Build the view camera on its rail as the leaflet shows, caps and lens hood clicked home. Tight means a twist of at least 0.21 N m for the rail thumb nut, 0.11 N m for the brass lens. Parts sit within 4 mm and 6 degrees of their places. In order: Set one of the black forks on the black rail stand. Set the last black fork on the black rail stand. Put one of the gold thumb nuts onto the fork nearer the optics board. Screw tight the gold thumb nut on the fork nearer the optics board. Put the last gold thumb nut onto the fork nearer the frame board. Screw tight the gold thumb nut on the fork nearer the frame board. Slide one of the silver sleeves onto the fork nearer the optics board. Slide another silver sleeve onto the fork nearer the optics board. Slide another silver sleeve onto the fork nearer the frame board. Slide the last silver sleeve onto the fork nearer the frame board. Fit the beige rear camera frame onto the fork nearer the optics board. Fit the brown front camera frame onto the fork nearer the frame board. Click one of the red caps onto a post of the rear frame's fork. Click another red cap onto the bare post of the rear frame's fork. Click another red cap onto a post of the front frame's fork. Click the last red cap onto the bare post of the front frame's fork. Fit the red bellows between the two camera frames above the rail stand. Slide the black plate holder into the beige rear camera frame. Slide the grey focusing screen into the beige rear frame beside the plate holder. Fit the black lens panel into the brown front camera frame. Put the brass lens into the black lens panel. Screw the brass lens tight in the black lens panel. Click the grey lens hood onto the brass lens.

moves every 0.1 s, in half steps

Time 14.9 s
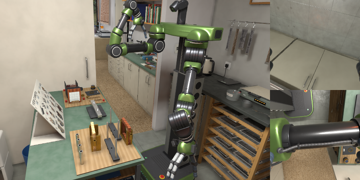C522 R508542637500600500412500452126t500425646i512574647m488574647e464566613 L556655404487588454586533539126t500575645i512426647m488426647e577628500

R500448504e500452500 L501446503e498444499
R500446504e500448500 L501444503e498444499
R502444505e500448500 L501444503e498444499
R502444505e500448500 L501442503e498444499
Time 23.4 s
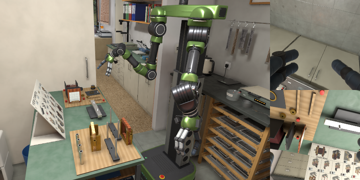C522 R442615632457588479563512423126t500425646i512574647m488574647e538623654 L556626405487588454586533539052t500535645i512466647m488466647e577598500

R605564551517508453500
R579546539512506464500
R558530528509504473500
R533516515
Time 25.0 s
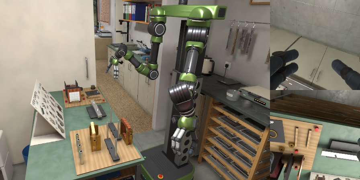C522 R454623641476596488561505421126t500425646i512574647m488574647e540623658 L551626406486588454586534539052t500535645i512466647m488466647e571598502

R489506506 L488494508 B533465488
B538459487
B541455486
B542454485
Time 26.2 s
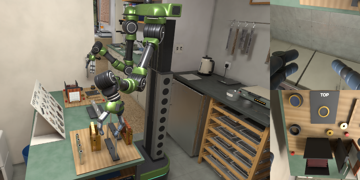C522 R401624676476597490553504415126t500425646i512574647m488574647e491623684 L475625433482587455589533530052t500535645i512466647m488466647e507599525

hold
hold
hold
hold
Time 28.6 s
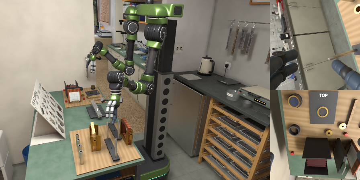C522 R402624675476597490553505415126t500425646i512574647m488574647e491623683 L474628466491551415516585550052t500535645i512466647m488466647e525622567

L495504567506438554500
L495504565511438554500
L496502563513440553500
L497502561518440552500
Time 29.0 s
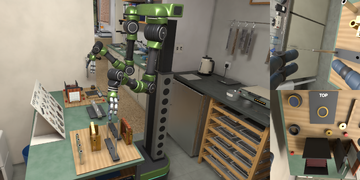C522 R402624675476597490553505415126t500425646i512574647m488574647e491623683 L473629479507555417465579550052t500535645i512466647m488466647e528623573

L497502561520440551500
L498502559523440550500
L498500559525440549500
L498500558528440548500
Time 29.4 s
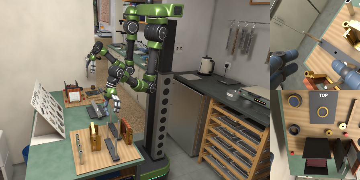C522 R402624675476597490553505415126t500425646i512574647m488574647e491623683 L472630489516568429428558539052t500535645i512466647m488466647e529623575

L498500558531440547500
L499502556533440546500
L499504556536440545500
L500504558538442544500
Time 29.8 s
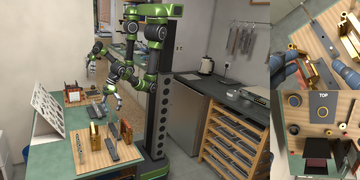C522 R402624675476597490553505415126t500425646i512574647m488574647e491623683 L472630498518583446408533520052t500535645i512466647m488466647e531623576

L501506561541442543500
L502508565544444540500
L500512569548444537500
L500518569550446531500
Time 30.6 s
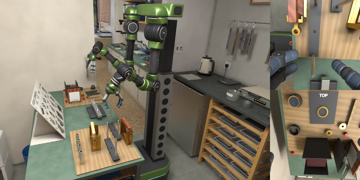C522 R402624675476597490553505415126t500425646i512574647m488574647e491623683 L470637519499600501406499466052t500535645i512466647m488466647e537623582

hold
hold
L502500501
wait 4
L503500499
hold
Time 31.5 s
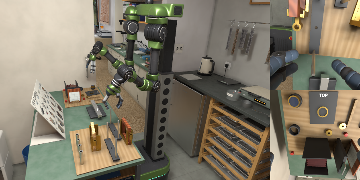C522 R402624675476597490553505415126t500425646i512574647m488574647e491623683 L470638521497600506408500462052t500535645i512466647m488466647e537623583

L503500499
hold
hold
L502512501
L502524501
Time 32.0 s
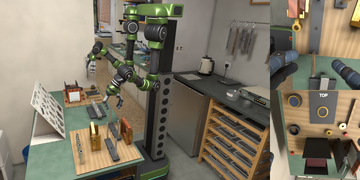C522 R402624675476597490553505415126t500425646i512574647m488574647e491623683 L470639521497600506408500462052t500535645i512466647m488466647e537623583

L501544503
L501558503
L501570503502500501500
L502576501
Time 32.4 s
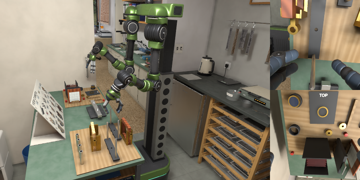C522 R402624675476597490553505415126t500425646i512574647m488574647e491623683 L470648521497600506408500462052t500535645i512466647m488466647e539623586

L504584502
L504590502
L502590501
L502588501
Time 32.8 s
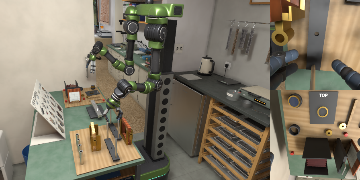C522 R402624675476597490553505415126t500425646i512574647m488574647e491623683 L470663521497600507408500462052t500535645i512466647m488466647e542623589

L502574501
L504560502
L504542502
L504530502t500496500i500504500m500504500
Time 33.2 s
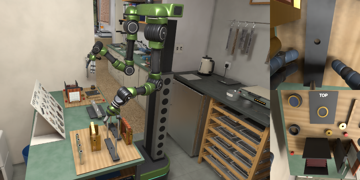C522 R402624675476597490553505415126t500425646i512574647m488574647e491623683 L470674521497600507408500462052t500535645i512466647m488466647e543623590

L502518501t500488500i500512500m500512500
Lt500488500i500512500m500512500
Lt500488500i500512500m500512500
Lt500494498i500504499m500504499
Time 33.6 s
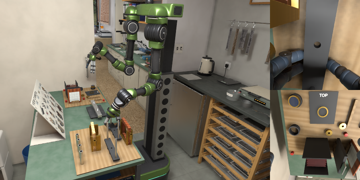C522 R402624675476597490553505415126t500425646i512574647m488574647e491623683 L470677521497600507408500462032t500525646i512476647m488476647e543623590

Lt500485494i500511496m500511496
Lt500475488i500519492m500519492
Lt500474488i500520492m500520492
Lt500473488i500523492m500523492
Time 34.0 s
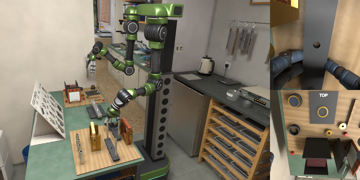C522 R402624675476597490553505415126t500425646i512574647m488574647e491623683 L470677521497600507408500462030t500523644i512476646m488476646e543623590

Lt500474489
L502496501
L502484501
L501468503
L498436506500510500500
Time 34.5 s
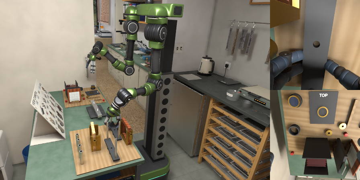C522 R402624675476597490553505415126t500425646i512574647m488574647e491623683 L470675521497600507408500462030t500523644i512476647m488476646e543623590

L493408517498522499500
L478388543498538499500
L466388573500552500500
L452410602500564500500
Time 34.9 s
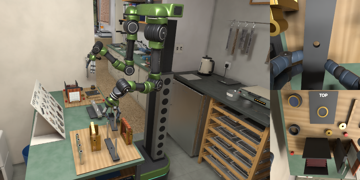C522 R402624675476597490553505415126t500425646i512574647m488574647e491623683 L468661525498600506403500475030t500523644i512476647m488476646e542623589

L443436619500572500500
L439462629503578499500
L438480632503580499500
L439490630502580501500
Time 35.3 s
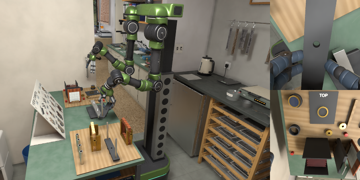C522 R402624675476597490553505415126t500425646i512574647m488574647e491623683 L457650547502600506403501523030t500523644i512476647m488476646e541623585

L439496629502580501500
L439498630502580501500
L437500634502578501500
L433504639502576501500
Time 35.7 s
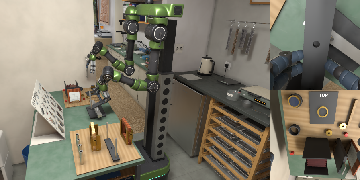C522 R402624675476597490553505415126t500425646i512574647m488574647e491623683 L447650569505600504423501564030t500523644i512476647m488476646e534623581

L433510643504572502500
L438524632504562502500
L450536613502550501500
L467540577502534501500
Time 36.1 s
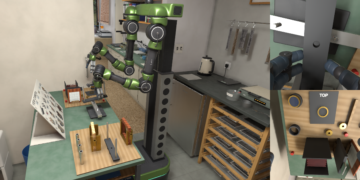C522 R402624675476597490553505415126t500425646i512574647m488574647e491623683 L436654591507600503452501588030t500523644i512476647m488476646e523622581

L482538544502520501500t500475490i500524491
L492524520
L499512508
hold
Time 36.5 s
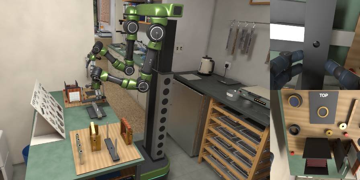C522 R402624675476597490553505415126t500425646i512574647m488574647e491623683 L433659596507600503460500592030t500523644i512476647m488476646e520622581

hold
hold
L502504501495502507500
L501510503491502511500
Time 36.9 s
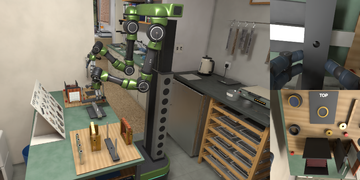C522 R402624675476597490553505415126t500425646i512574647m488574647e491623683 L433660596506600502461501592030t500523644i512476647m488476646e521622582

L501516503489502511500
L502520501493500508500
L502526501
L503530499
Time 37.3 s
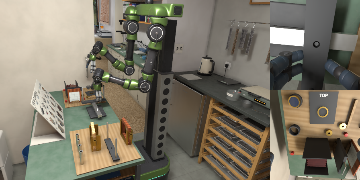C522 R402624675476597490553505415126t500425646i512574647m488574647e491623683 L433664597502600498461503592030t500523644i512476647m488476646e524623582

L502530501
L503524499
L502514501
hold
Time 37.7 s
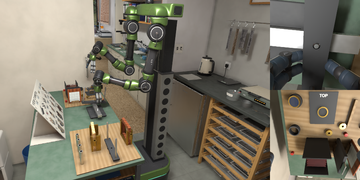C522 R402624675476597490553505415126t500425646i512574647m488574647e491623683 L433667597501600498461503592029t500523644i512476646m488476646e524623582

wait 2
L501508498
hold
L501506498501500498500
L499502497502500494500
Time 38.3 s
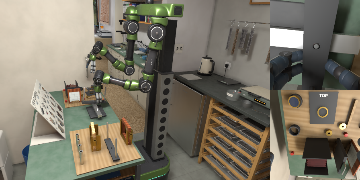C522 R402624675476597490553505415126t500425646i512574647m488574647e491623683 L433667597501600497461503592029t500523644i512476646m488476646e524623582

L499498497505500489500
L497492497506500485500
L497488497507500483500
L497486497506500485500
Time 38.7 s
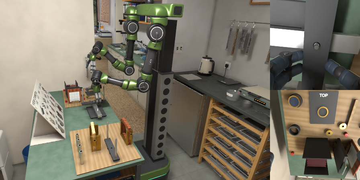C522 R402624675476597490553505415126t500425646i512574647m488574647e491623683 L433666596508600500461503592030t500523644i512476646m488476646e520622582

L499486497505500489500
hold
hold
hold
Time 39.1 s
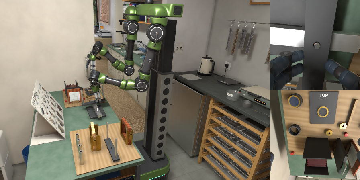C522 R402624675476597490553505415126t500425646i512574647m488574647e491623683 L433665596514599502461503592030t500523645i512477646m488477646e518622581

L501494498498500504500
L501500498498500506500
L501504498497500507500
L501506498497500507500
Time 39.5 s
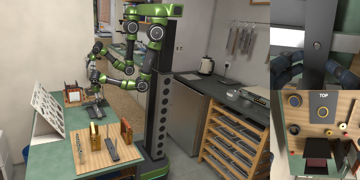C522 R402624675476597490553505415126t500425646i512574647m488574647e491623683 L433666596511599501461503592030t500523645i512477646m488477646e519622582

hold
L500502500
hold
L500498500
hold
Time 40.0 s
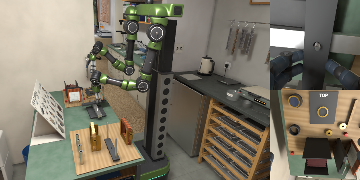C522 R402624675476597490553505415126t500425646i512574647m488574647e491623683 L433667596510600501461503592030t500523645i512477646m488477646e520622582

hold
L500500500500500504500
L500502500500500506500
L500504500499500508500
L500504500499500508500
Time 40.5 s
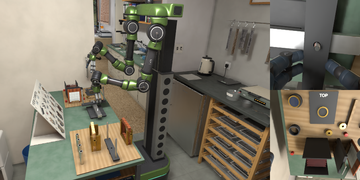C522 R402624675476597490553505415126t500425646i512574647m488574647e491623683 L433667596507600500461502592030t500523645i512477646m488477646e521622582

L500504500
hold
hold
L500498500499500502500
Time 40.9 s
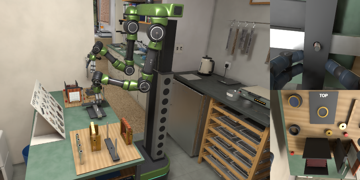C522 R402624675476597490553505415126t500425646i512574647m488574647e491623683 L433668596505600500461502592030t500523645i512477646m488477646e522622582

hold
hold
Rt500508500i500492500m500492500 L500500500t500487496i500512496m500512496
Rt500512500i500488500m500488500 Lt500501500i500501500m500501500
Rt500511500i500489500m500489500 Lt500502500i500499500m500499500
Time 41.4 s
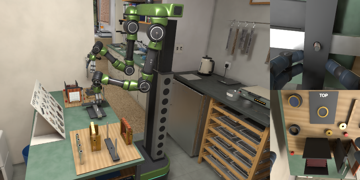C522 R402624675476597490553505415118t500432646i512567647m488567647e491623683 L433668596505600500460502592031t500524645i512476646m488476646e523622582

Rt500511499i500490499m500490499 Lt500502500i500497500m500497500
Rt500511500i500489500m500489500 Lt500502500i500496500m500496500
Rt500511500i500489500m500489500 Lt500505500i500493500m500494500
Rt500512500i500488500m500488500 Lt500506500i500492500
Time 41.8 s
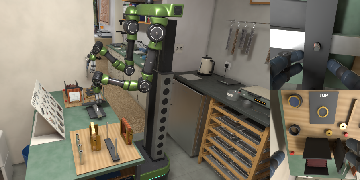C522 R402624675476597490553505415095t500443646i512556647m488556647e491623683 L433668597505600500460502592036t500527645i512475646m488473647e523622582

Rt500511500i500489500m500489500 Lt500504500i500491500
Rt500511500i500489500m500489500 Li500492501
Rt500512500i500488500m500488500 Li500493501
Rt500502500i500498500m500498500
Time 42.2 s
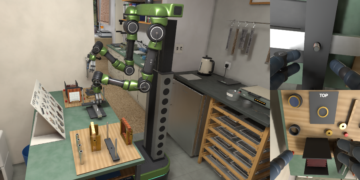C522 R402624675476597490553505415066t500458646i512541647m488541647e491623683 L433668597505600500460502592046t500532645i512469646m488469647e523622582

Rt500512498i500491499m500491499
Rt500505500i500495500m500495500
Rt500512498i500491499m500491499
Rt500500501i500498500m500498500
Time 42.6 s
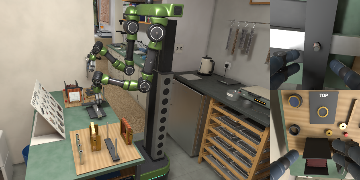C522 R402624675476597490553505415051t500466645i512535646m488535646e491623683 L433668597505600500460502592046t500532645i512468646m488469647e523622582

Li500497501
Rt500496501 L500492500
L498478499
L501460492500498500500i500498501
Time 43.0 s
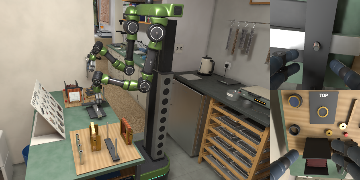C522 R402624675476597490553505415050t500465646i512533646m488533646e491623683 L433667597505600500460502592047t500532645i512466647m488469647e523622582

L506440481501496503500i500500501
L520428456502488505500i500503500
L537420424503478508500i500504499
L551422395503466510500
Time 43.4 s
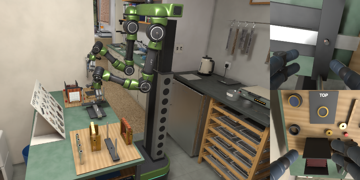C522 R402624675476597490553504415051t500465646i512533646m488533646e491623683 L434656590502600501455500589046t500532645i512467647m488469647e525623581

L561426376503458514500
L567432367502452516500
L569436362501446518500
L570438360499444519500
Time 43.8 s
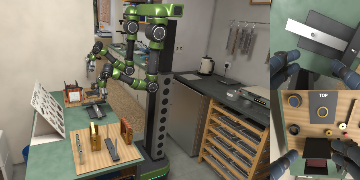C522 R402624675476597490553505415051t500465646i512533646m488533646e491623683 L445644568492600503433493574046t500532645i512469647m488469647e535623582

L569438362497444518500
L567438361495444517500
L567438361495448517500
L565442367494454515500
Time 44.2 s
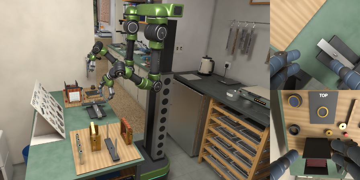C522 R402624675476597490553504415051t500465646i512533646m488533646e491623683 L456633545481598498414484549046t500532645i512469647m488469647e540623585

L560446378493462512500
L549456399494472509500
L536468426496482505500
L522480455497490501500
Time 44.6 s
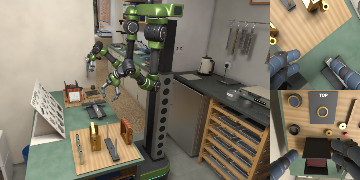C522 R402624675476597490553505415051t500465646i512533646m488533646e491623683 L464625527475597491408480533046t500532645i512469647m488469647e537623583

hold
L506494491
L503498499
hold
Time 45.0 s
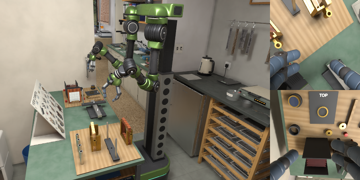C522 R402624675476597490553505415051t500465646i512533646m488533646e491623683 L465624524476597490407480531046t500532645i512469647m488469647e536623581

hold
hold
hold
R503498499
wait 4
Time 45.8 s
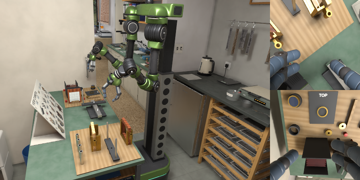C522 R402624675476597490553505415051t500465646i512533646m488533646e491623683 L465624524476597490407480531046t500532645i512469647m488469647e536623581

B500504500
B500512500
B500521500
B500529500
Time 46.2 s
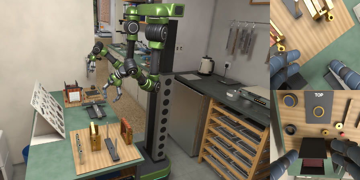C522 R403624672476597490553504415051t500465646i512533646m488533646e493623679 L467624521476597489407481531046t500532645i512469647m488469647e538623577

B500537500
B500544500
B500550500
B500555500
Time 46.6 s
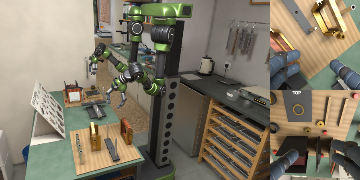C522 R412624651476597490553504415051t500465646i512533646m488533646e500623662 L475624499476597490407480531046t500532645i512469647m488469647e545623560

B500559500
B500562500
B500565499
B501566499
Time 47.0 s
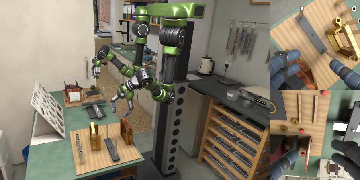C522 R423624626476597490553504415051t500465646i512533646m488533646e510623637 L486624474476597490407480532046t500532645i512469647m488469647e555623535

B501566500
B500565500
B500563500
R503500503 B500559500
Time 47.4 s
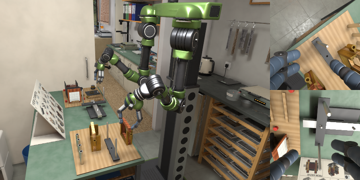C522 R433624599476597490553505415051t500465646i512533646m488533646e521623610 L496624447476597490407480531046t500532645i512469647m488469647e565623508

B500554500
B500549500
B500543500
B500536500
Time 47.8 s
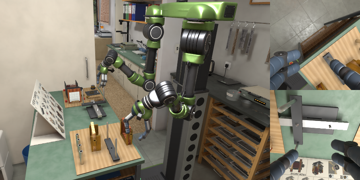C522 R441624580476597491553505415051t500465646i512533646m488533646e529623590 L504624428476597490407480531046t500532645i512469647m488469647e574623488

B500528500
B500519500
B500511500
hold
